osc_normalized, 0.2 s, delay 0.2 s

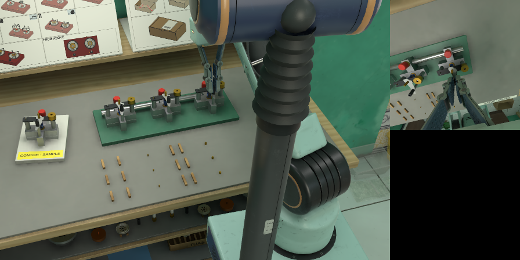R 545 29 111, -25 -2 -97, 7 -100 0, 6. Camera -565 379 979, 72 -20 -66, -24 -97 2

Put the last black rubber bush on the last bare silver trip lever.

[0.000, 0.000, 0.000, -0.001, -0.005, 0.000, 0.91]
